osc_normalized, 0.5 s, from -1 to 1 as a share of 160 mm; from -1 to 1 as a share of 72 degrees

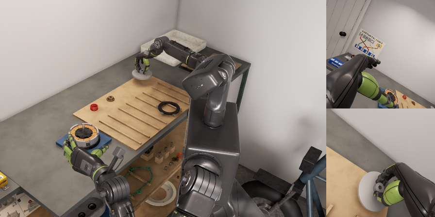R 362 -767 86, 0 0 -100, 87 -50 0, 18, tips 15 29 124, 23 61 125, 5 62 125, -10 42 57, -22 41 51. L 407 106 304, 16 -96 -24, -97 -10 -24, 96, tips 15 12 123, 21 -106 124, 4 -106 125, -13 -107 122, -28 -104 102. Base. Camera 135 987 1107, 4 -81 -58, -99 -11 9

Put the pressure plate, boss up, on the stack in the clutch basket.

[0.214, 0.537, 0.375, -0.141, -0.180, 0.032, 0.93, 0.000, 0.000, 0.000, 0.000, 0.000, 0.000, 0.000, 0.000, 0.000, 0.000, 0.000, 0.000, 0.000, 0.000, 0.000, 0.000, 0.002, 0.000, 0.000, 0.000, 0.000, -1.00, 0.000, 0.000, 0.000, 0.000, 0.000, 0.000, 0.000, 0.000, 0.000, 0.000, 0.000, 0.000, 0.000, 0.000, 0.000, 0.000, 0.000, 0.000]
